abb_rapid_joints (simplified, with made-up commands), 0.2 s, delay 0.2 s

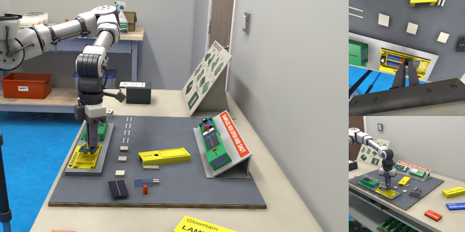R joints -40 105 96 137 84 76 -124, 530 -155 898, 0 0 -100, 47 -88 0, 9. Torso joints 641. Base. Camera 696 -1172 1346, 6 94 -33, 100 -5 5
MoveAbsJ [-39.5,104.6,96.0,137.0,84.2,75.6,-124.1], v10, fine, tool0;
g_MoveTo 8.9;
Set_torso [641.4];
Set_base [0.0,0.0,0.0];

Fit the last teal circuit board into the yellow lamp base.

MoveAbsJ [-37.9,103.7,98.5,137.1,86.8,74.4,-127.7], v50, fine, tool0;
g_MoveTo 7.1;
